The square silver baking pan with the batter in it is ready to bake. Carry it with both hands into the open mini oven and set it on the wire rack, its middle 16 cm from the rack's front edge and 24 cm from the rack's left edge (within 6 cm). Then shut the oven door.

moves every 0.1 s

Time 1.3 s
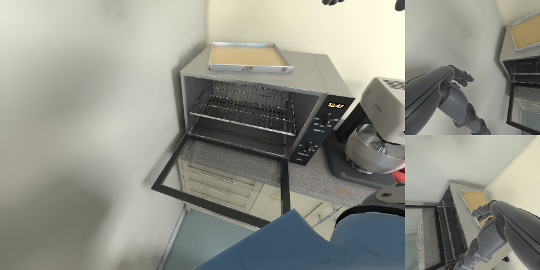C544 R574506346500600500456500590096t517487622i529606624m506607625r482607621e626506280 L473500328500600500544500410096t517513622i529394623m506393625r482393621e431480253

R499498498 L499499498
Lt507496501i500497499m500499500
R499499498 Lt537474501i501488494m500491498r500496499
Lt558444488i503473483m500475493r499487495
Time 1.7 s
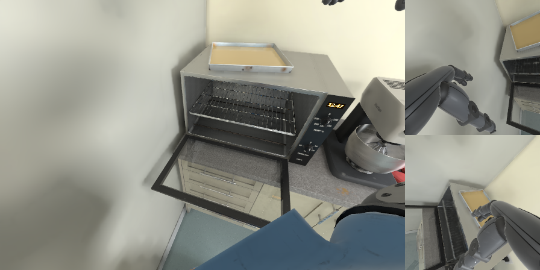C544 R574506346500600500456500590096t517487622i529606624m506607625r482607621e626506280 L473500328500600500544500410095t540500624i530388621m506388624r482391620e431480253

Lt551419468i504468476m500467487r497473485
Lt512412454i503476481m500470484r497470480
Lt484435462m500479484
Li501495494m500488489
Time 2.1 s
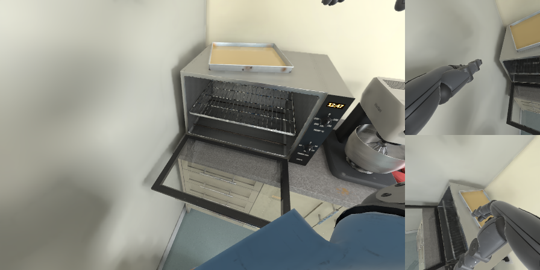C544 R574506346500600500456500590096t517487622i529606624m506607625r482607621e626506280 L473500328500600500544500410031t569404577i533362602m506351606r479359601e431480253

Li500498498r499495495
Lt494496498
R500498498 Lt496498499m500499499
R502499499500501501500
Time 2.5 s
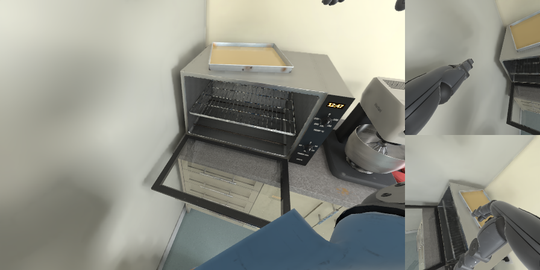C544 R574506346500600500456500590096t517487622i529606624m506607625r482607621e626506280 L473500328500600500544500410027t559397574i533361601m506347602r478355597e431480253

R505501501500502502500 Li500499499
R508504503500503503500
R512505505499504504500e504509501
R514507507499505505500e505511500 Li500499499
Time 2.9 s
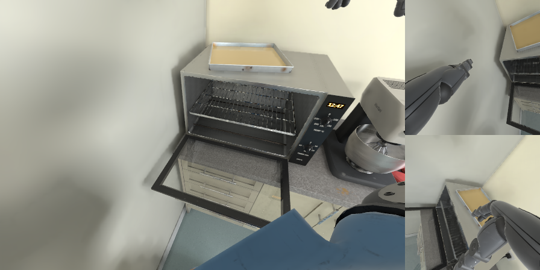C544 R578509348494600499461499592096t517487622i529606624m506607625r482607621e627510280 L473500328500600500544500410027t557397574i533360600m506347601r478355597e431480253

R516510509499506506500e506515502
R517513511498506506500e506519504
R517516513497506507500e505521506 Li500499499
R515519515497507507500e504523509
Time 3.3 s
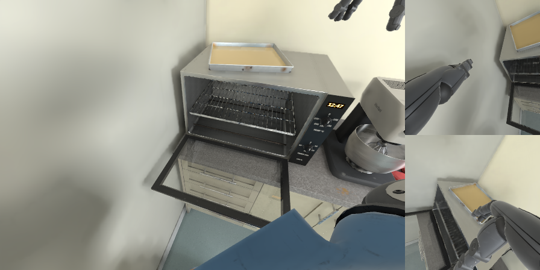C544 R585515354483599496470498595096t517487622i529606624m506607625r482607621e630518282 L473500328500600500544500410027t557397574i533359599m506347601r478355597e431480253

R513522517497507508500e503524511
R509524519496506508500e501524514 Li500499499
R505525520496505507500e499524516
R500527522495505506500e496522520
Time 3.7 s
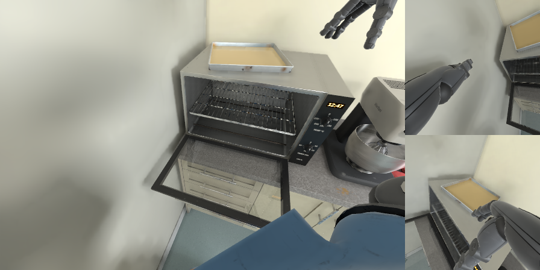C544 R588527363471596492479501598096t517487622i529606624m506607625r482607621e630528287 L473500328500600500544500410028t557397574i533358598m506347601r478355597e431480253

R495527523495504505500e494522522 Li500499499
R489525524496503504500e492519524
R483522524496502502500e488518526
R478520524496502501500e485513528 Li500500499e501500501
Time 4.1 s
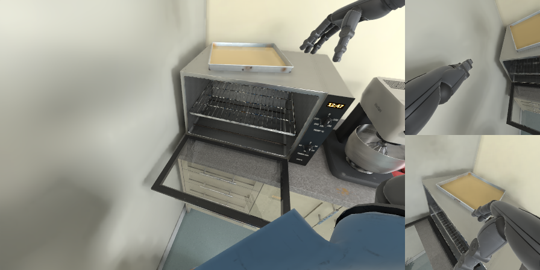C544 R583538374466593486482508598096t517487622i529606623m506607625r482607621e626537297 L473500328500600500544500410028t557397574i533357597m506347601r478355597e431480253

R474517524497501499500e482509527
R469512524499500498500e480504529 Le501501502
R467509522499500496500e479499527 Li500501500e502502502
R469503520500501495500e479494525 Li500501500e504502502
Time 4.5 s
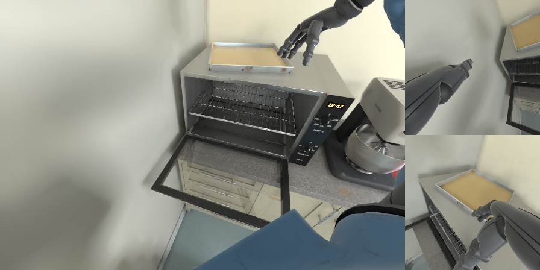C544 R570543385470594484483511598096t517487622i529606623m506607625r482607621e618539309 L472501328500600500544500410026t557397574i533361601m506347601r478355597e431480253

R470498518501501494500e478491522 Li500501500
R472495515502501493500e479488520 L500498497i501495494
R475492513503501492500e480485517
R477489512504501491500e480483515
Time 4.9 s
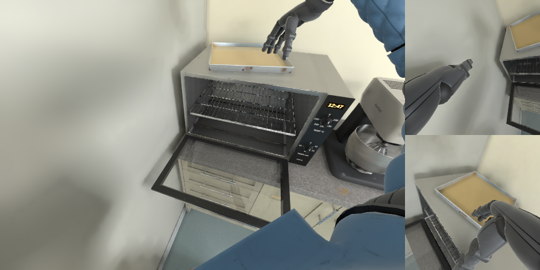C544 R559542393480597487486510598096t517487622i529606623m506607625r482607621e610534318 L473500328500600500544500410027t557397574i533360600m506347601r478355597e431479252

R481487510505502492500e483483511
R485486508505503492500e486483507 Li500501500
R489485506504503492500e486482506
R492485504504503493500e487484506
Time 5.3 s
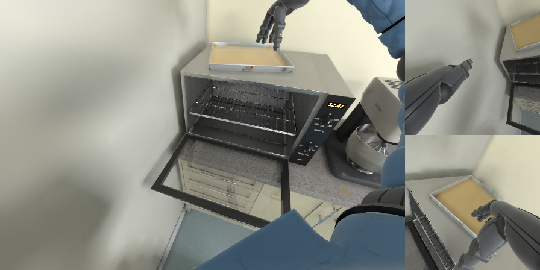C544 R554536397492599494491506599096t517487622i529606623m506607625r482607621e603526321 L473500328500600500544500410026t557397574i533362603m506347601r478355597e431479252

R494486503504503494500e490486503 Li501496494
R495488502504502495500e492488502
R496489501503502496500e493491502
R498492501502502497500e494493502
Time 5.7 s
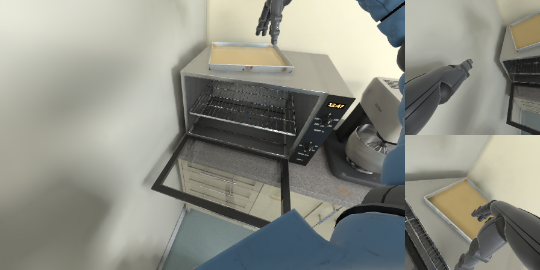C544 R552532399498600499495501600096t517487622i529606623m506607625r482607621e600521322 L473500328500600500544500410027t557397574i533360600m506347601r478355597e432480253

R499494500502501498500
hold
Li500501500
Li500497496
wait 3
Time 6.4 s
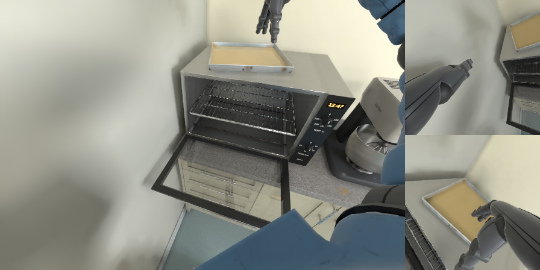C544 R552531399500600500495500600096t517487622i529606623m506607625r482607621e599520322 L473500328500600500544500410027t557397574i533360600m506347601r478355597e431480253

R499498497 Li500501500
R499497496 Li500497496
hold
R499497497
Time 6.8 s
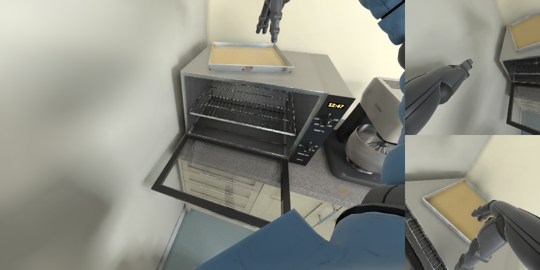C544 R552531399500600500495500600096t517487622i529606623m506607625r482607621e599520322 L473500328500600500544500410027t557397574i533360600m506347601r478355597e431480253

hold
hold
R498501500t500501500i500499500m500499500r500499500 L507502502501501495500i500501500
R498503502500501500500t500506502i499494501m500493500r501493500 L516506508501503490500i500497496
R497504503t500511502i499489501m500488500r501488500 L525510515500504486500
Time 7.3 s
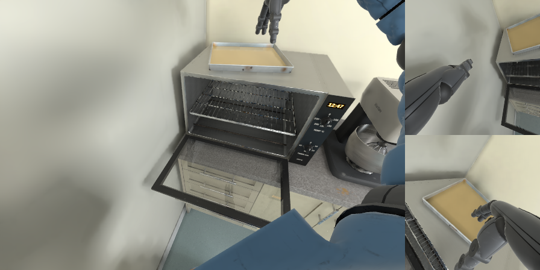C544 R552531400500600500496500600096t517489622i529603624m506605625r482605621e599520323 L477502330507600500542498409026t557397574i533362602m506347601r478355597e431481255

R497504503500501500500t500515501i499486501m500488500r501489500 L530513519500503483500
R498504503t500513500i499488500m500488500r501489500 L532514520500503482500
R498504502500501500500t500509499i499488500m500488500r501488500 L531513519500503482500
R497504501t500510500i499489500m500488500r501488500 L530512517500502481500i500501500
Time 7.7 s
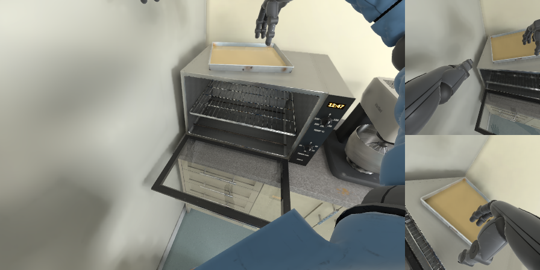C544 R551534401499600500497500600067t517505624i527587625m506589625r484589621e598520323 L491508339532595499535487407027t557397574i533360600m506347601r478355597e434488262

R497503502500501499500t500513500i499488500m500488500r501488500 L529512517501501481500
R497503502500502499500t500513500i499488500m500488500r501488500 L528512517501501481500i500497496e505518515
R497504503t500510500i499488500m500488500r501488500 L528512517500501481500e508515512
R498504503501501500500t500509500i499488500m500488500r501488500 L527511517500500481500e508516512
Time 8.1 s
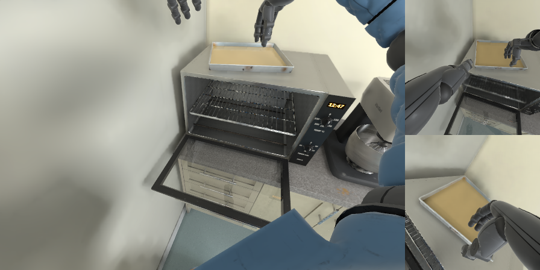C544 R550536403500600499499501600038t517519624i526572625m506574625r485574621e596521324 L505513348557582498528478407026t557397574i533361601m506347601r478355597e436496268

R498504502t500509500i499494500m500489500r501489500 L526510516501500482500
R498504502500501500500t500510500i499494500m500495500r501494500 L526511515501500482500
R497503502500501500500t500499500i500498500m500499500r500496500 L524510515501499481500
R497503502500501500500t501509498i499491498m500496499 L523510514501499481500i500501500
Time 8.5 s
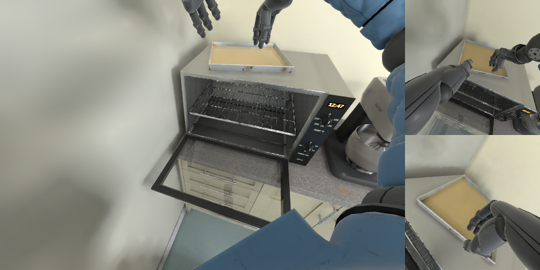C544 R549538405500600500501500600020t517528624i525564625m506565625r486564621e595521325 L517517356578563498521472407027t557397574i533360600m506347601r478355597e438504274

R498504502500501500500t500502500i500499500m500498500 L522510513502498481500i500497496
R498504503500501500500t500507498i500496499m500498499 L522510512502498481500
R497503503t501517494i499492497m500495498 L521510510502499482500
R497503502501501500500t500501500i500500499m500499500 L519509509503498482500
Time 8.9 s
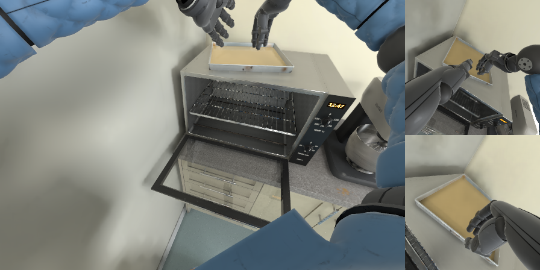C544 R549541407500600500502500600008t517536621i525558623m506562624r486563621e594522326 L528521362592539501514469406027t557397574i533360600m506347601r478355597e439515278

R497504502501502500500t499495502i500505501m500501501 L517509508503498482500
R498504502 L515509505502498482500i500501500
R498504502500501500500 L513509504502498481500i500497496
R498503502 L511509502503498481500
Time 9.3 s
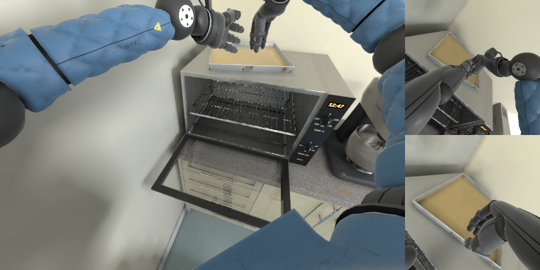C544 R548543409500600500504500600014t517532623i525562624m506562625r486563621e593523327 L535525366599512505508469405026t557397574i533362602m506347601r478355597e440525281

R497503503500501500500 L510509500503498482500
R497504503500501500500 L508509497502498482500
R497504502500501500500 L507510495502498481500
R498504502500501500500 L504509493501499481500i500501500
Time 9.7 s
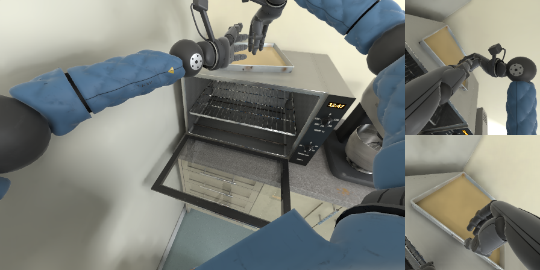C544 R547546411500600500505500600015t516531623i525563624m506562625r486563621e591523327 L539529367599485507503471404027t557397574i533360600m506347601r478355597e440534282

R498503502500501500500 L502509491501499482500i500497496
R497503502 L498510490501498482500e500524501
R497503502501501500500e495499502 L496510489500498481500e500533500
R497504503501502500500 L494511488500499481500e501538499
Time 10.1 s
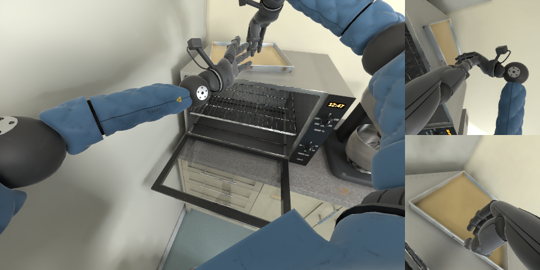C544 R546548413500600500507500600015t516531623i525563624m506562625r486563621e590523328 L539533364590458509497472404027t557397574i533360600m506347601r478355597e440543283

R497503502 L493511487500499481500i500501500e501534497
R498504502500501500500 L490512488499499481500e502532496
R498504502 L489512488498499482500i500497496
R498503501 L487511489497500482500
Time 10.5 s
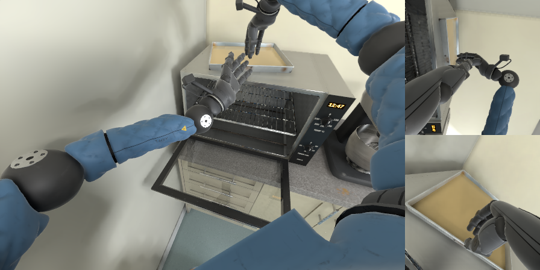C544 R545550415500600500508500600015t516531623i525563624m506562625r486563621e588524329 L535538360575435511491473404026t557397574i533363603m506347601r478355597e440558281

R499504498 L485512491497500482500
R500503498 L483513493496499482500
R500503498 L482514495495499482500
R500503498 L479514499495499482500
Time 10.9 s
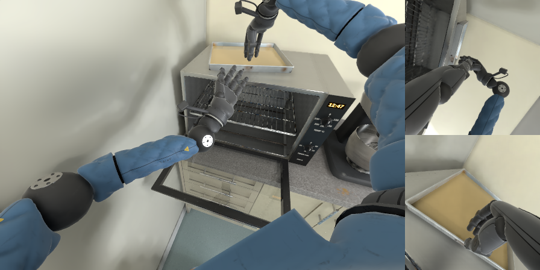C544 R545553415500600500509500600015t516531623i525563624m506562625r486563621e589525329 L527544358555418517484470406027t557397574i533360600m506347601r478355597e441569278

R499502498 L479514501495499484500
R499500498 L487508500497499490500
L495502499499500496500
hold
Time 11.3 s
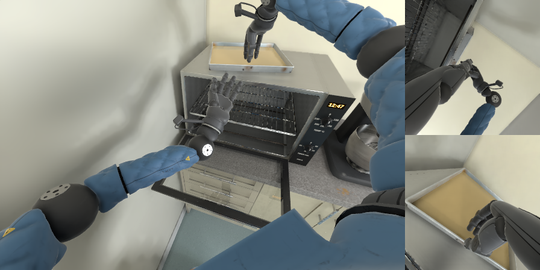C544 R545554415500600500509500600015t516531623i525563624m506562625r486563621e589525329 L521548359541411521480469407027t557397574i533360600m506347601r478355597e442574276

L500498498
hold
hold
L499498497
L499496496
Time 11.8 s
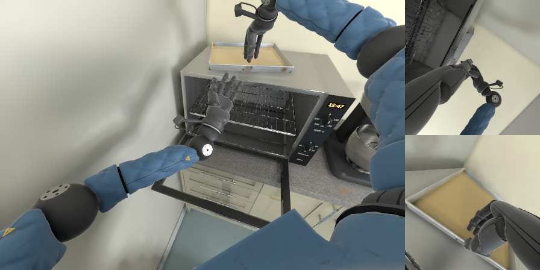C544 R545554415500600500509500600015t516531623i525563624m506562625r486563621e589525329 L521547359541411521480468407027t557397574i533360600m506347601r478355597e441574276

Li500501500
Li500497496
hold
hold
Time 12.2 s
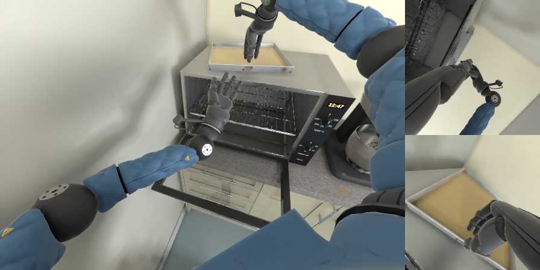C544 R545554415500600500509500600015t516531623i525563624m506562625r486563621e589525329 L521547359541411521480468407027t557397574i533360601m506347601r478355597e441574276

R499503497 L489508503496499493500
R499508497 L478518509493498486500
R500511497500501500500 L472524512491498484500
R500513497 L472525512491499485500i500501500
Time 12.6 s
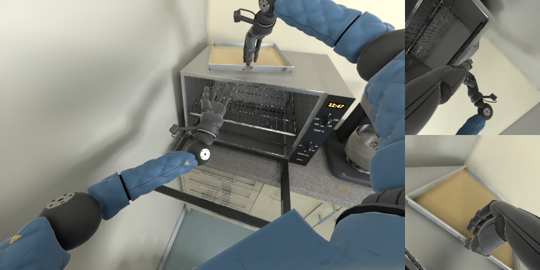C544 R545558415500600500509500600015t516531623i525563624m506562625r486563621e590527329 L511555364523408532475463411027t557397574i533360600m506347601r478356597e442578274

R500512497 L476522510492499487500i500497496
R500509497 L483516507494498491500
R500504497 L491508503497499495500
hold
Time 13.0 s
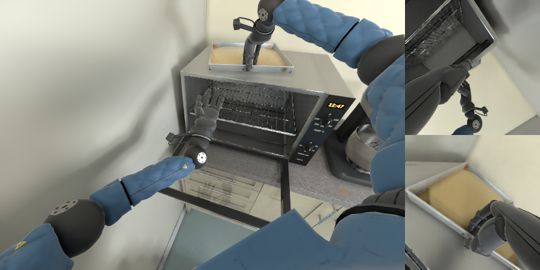C544 R545562415500600500509500600015t516531623i525563624m506562625r486563621e591529329 L505562368512408538472460413027t557397574i533360600m506347601r478356597e443582273

R499498498 L499498498
Rt500503500i500498500m500497500r500496500 Li500501500
Rt500505500i500496500m500495500r501494500 Li500497496
Rm500495500
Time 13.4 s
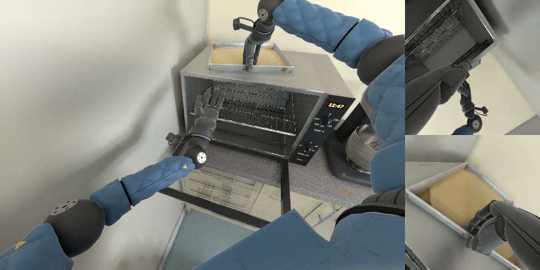C544 R545562415500600500509500600009t516534624i525560624m506559625r486559621e591529329 L505562368512408538472460413026t557397574i533361601m506347601r478356597e443581273

Rt500504500i500496500m500495500r501494500
Rt500499500i500496500m500495500r501494500
Ri500496500m500495500 Li500501500
Ri500495500m500495500r500499499
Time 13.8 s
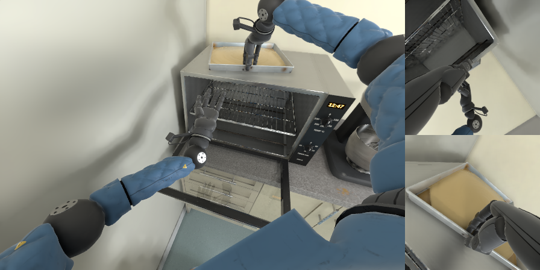C544 R545562415500600500509500600005t516534624i524556625m506553625r487553622e591529329 L505562368512408538472460413026t557397574i533362602m506347601r478356597e443581273

Ri500495500 Li500497496
Rt501509498i500497499m500498499r500498499
Rt503525491i499490495m500494496r500497499
Rt505537482i499483491m500490494r500495498
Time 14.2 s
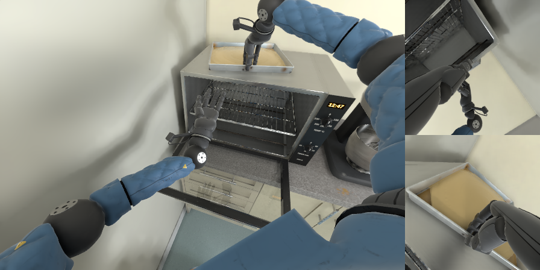C544 R545562415500600500509500600000t516537623i524552624m506552625r487553621e591529329 L505562368512408538472460413027t557397574i533360601m506347601r478356597e443581273

Rt506538479i498481489m500488493r500494497
Rt506538479i498480489m500487493
hold
Rr500495498
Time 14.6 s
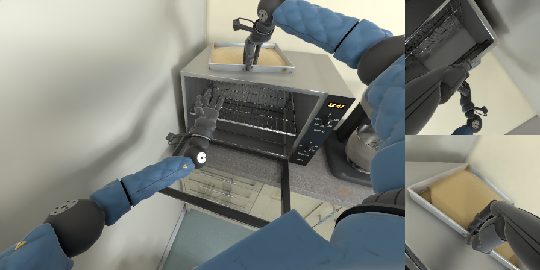C544 R545562415500600500509500600000t516538623i524552623m506552624r487552620e591529329 L505562368512408538472460413027t557397574i533360600m506347601r478356597e443581273

hold
hold
hold
hold
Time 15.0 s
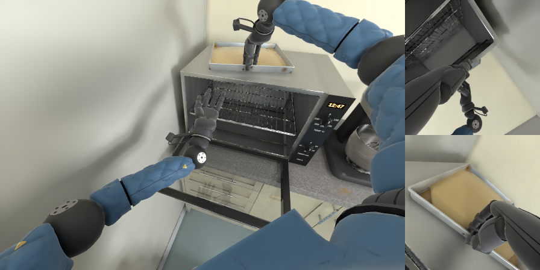C544 R545562415500600501509499600000t516538623i524552623m506552624r487552620e591529329 L505562368512408538472460413027t557397574i533360600m506347601r478356597e443581273

R499496498
hold
hold
Li500501500
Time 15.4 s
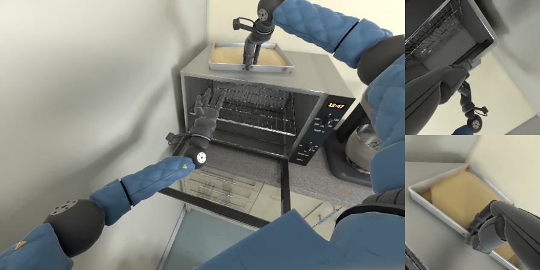C544 R545562415500600501509499600000t516538623i524552623m506552624r487552620e591529329 L505562368512408538472460413027t557397574i533360600m506347601r478356597e443581273

Li500497496
R499497497
R493497490499496500500 L500497497
R486497483499493500500 L500497496
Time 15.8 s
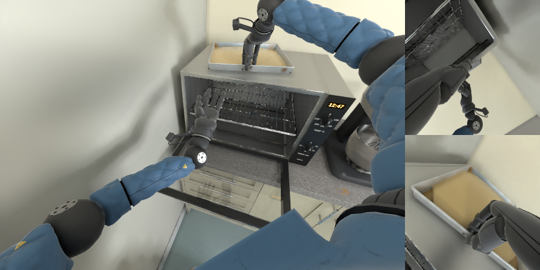C544 R543562413500600500505500600000t516538623i524552624m506551624r487551620e592529328 L505562367512408538472460413027t557397574i533360600m506347601r478356597e443581272

R479498476
R475498472500500500500
R471497470500502500500e496495501 Li500501500
R470497469499503500500e493493502 Li500497496
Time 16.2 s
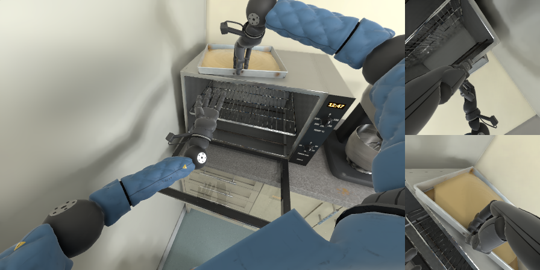C544 R532561401500600501505499600000t516538623i524552624m506551624r487550620e593528328 L505561367512408538472460413026t557397574i533362602m506347601r478356597e442582272

R471498468499505500500
R472498468499506500500
R472498469499507500500
R471498469499507500500
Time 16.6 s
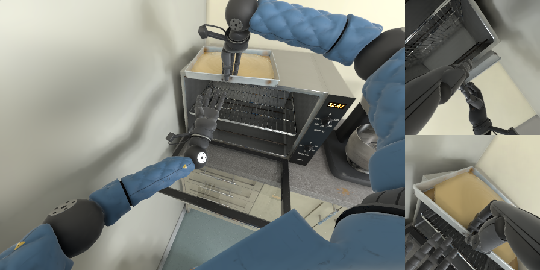C544 R520562388500600501515499599000t516538623i524552624m506551624r487550620e588526330 L505561367512408538472460413027t557397574i533360600m506347601r478356597e443582273

R473498468499507500500 L499497498i500501500
R476498468499506500500e483493505 L499494498i500497496
R479497467499505500500e484492504 L499487498
R482497466499505500500e485492503 L500483497
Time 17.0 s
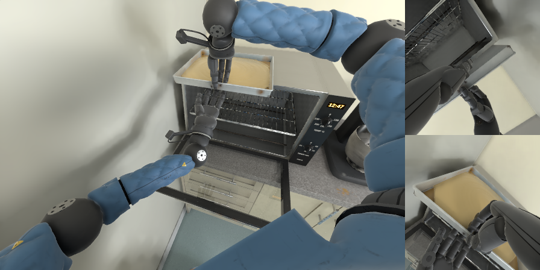C544 R511562375500600501523499597000t516538623i524552624m506551624r487551620e582524332 L505558367512408538472460413027t557397574i533360600m506347601r478356597e442581273

R483497466499504500500e486495503 L500486497
R484497466499503500500e486495503 L499491498i500501500
R484498466499502500500e485488501 Li500497496
R483498466e485480498 L499497498500500500500
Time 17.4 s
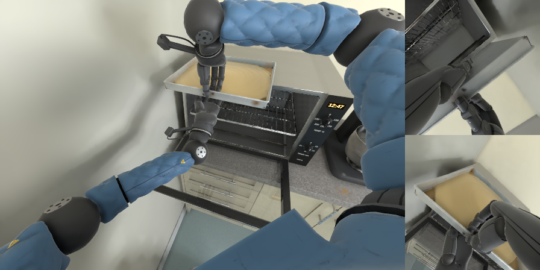C544 R504562361500600501528499596000t516538623i524553624m506551624r487550620e576520332 L505556367512409539472459413027t557397574i533360600m506347601r478356597e441580273

R484498466499501500500e484475495 Li500497495
R485497468e484475494 Li500497495
R488498473499501500500e486478494 Li500497495
R491498480e489482494 Li500497495
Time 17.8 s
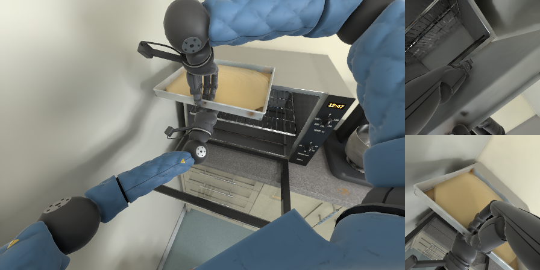C544 R498562349501600501529499596000t516538623i524552624m506551624r487550620e569510330 L505556367512409539472459413028t557397574i533358598m506347601r478356597e441580273

R495498488e494490496 Li500501500
Li500498495
R499498498
hold
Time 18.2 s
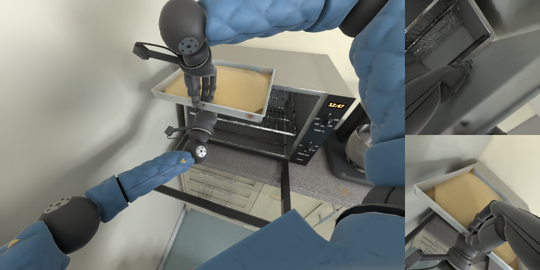C544 R498562347500600501529499596000t516538623i524552624m506551624r487550620e568506329 L505555367512409539472459413028t557397574i533357594m506347601r478356597e441580273

Li500499500
hold
Li500502503
R499498499 Li500502502
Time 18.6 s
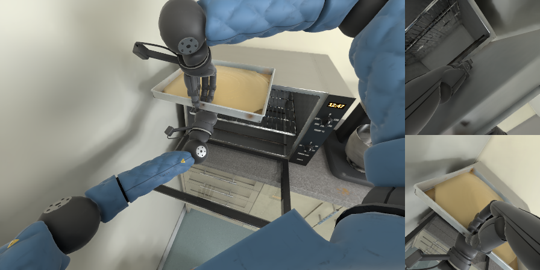C544 R497562347500600501529499596000t516538623i524552624m506551624r487550620e568507329 L505555367512409539472459413028t557397574i533357596m506347601r478356597e441580274

hold
R499498498 L499499498
hold
hold
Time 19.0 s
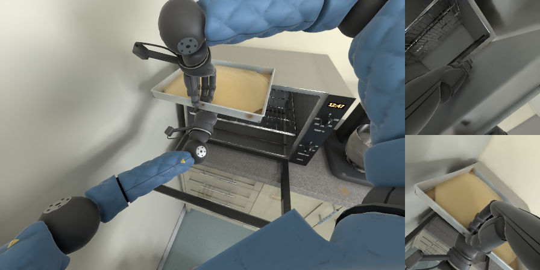C544 R497562348500600501529499596000t516538623i524552624m506551624r487550620e568507329 L505555367512409539472459413028t557397574i533358596m506347601r478356597e441580273

R500496493500503500500 L500495492500498500500
R500495487500506500500e494490496 L502493485500496500500
R500493480e494483492 L503492479500495500500
R500492476e498485493 L502491476501495500500i500500501r500501500
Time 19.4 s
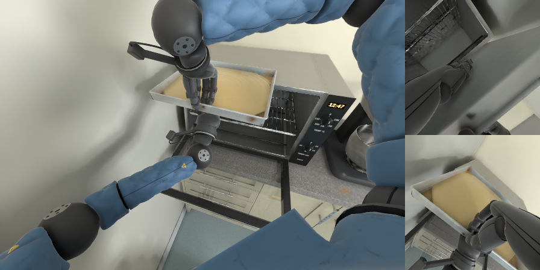C544 R498560342501600501534499594000t516538623i524552623m506552624r487551620e566503327 L506554361511409540477458412029t557397574i533357596m506346600r478355597e440583272

R501494473499500500500e499486492 L502492473501495500500e496507495
R501495472499499501500e498484490 L503493471501495499500m500501502r500501500e495503498
R501496470e497486491 L503494469502495499500i500501500m500502502r500501501e496501499
R501497468499499500500e495490494 L503495468502495499500m500502503r500500501e498504497
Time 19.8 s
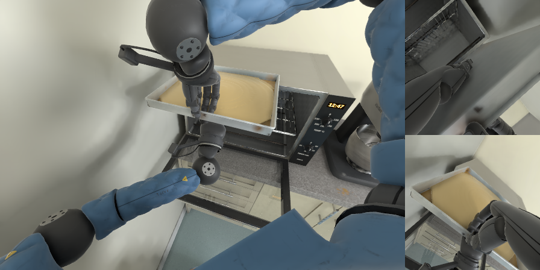C544 R498559330500600501532499595000t516538623i524552623m506552624r487552620e565496323 L508553349508409542484458411029t557397574i533356596m506346600r478355596e438586270

R501497468 L503495468502495499500i500501501m500503503r500500501
R501497469499499500500t508537480i498481490m500487493 L503495469502495500500i500502501r500501502
R501498473499499500500 L503495473503495500500i500501500m500501501
R501499479499499500500 L502494478503495499500i500501501m500503503r500501501
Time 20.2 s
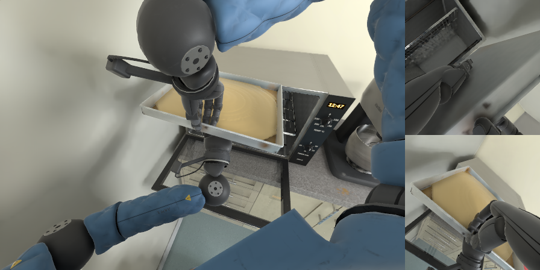C544 R499558319500600500530500595000t517538623i524552623m506552624r487552620e562492321 L509553338505410543491457410029t557397574i533358597m506346600r478354595e438590267

R500499487 L502494486i500500499r500501501
L501494494i500501500r500501501
Li500500498m500503504r500503503
Li500500498
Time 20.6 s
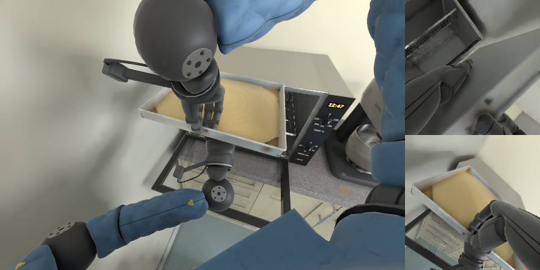C544 R499558317500600500530500595000t517538623i524552623m506552624r487552620e561492320 L509553336504410542492457410029t557397574i533357597m506346600r478354595e439592266

Li500500498m500504504r500504504
Li500499497m500504504
Li500499497m500504504r500504504
Li500498495m500504505r500504504
